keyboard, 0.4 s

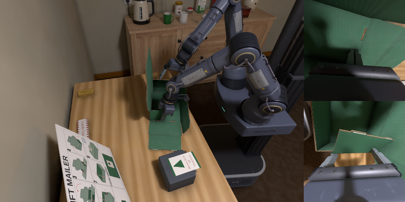R 99 657 897, -43 90 -2, -88 -42 -24, 110. L 51 742 664, -22 98 -2, 9 0 -100, 3. Base. Camera 758, -1 68 73, 100 1 0

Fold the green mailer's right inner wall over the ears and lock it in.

R> a3 f26 s11 i1 l9 L> d1 r1 w1 x3 B 0 0 -0.1
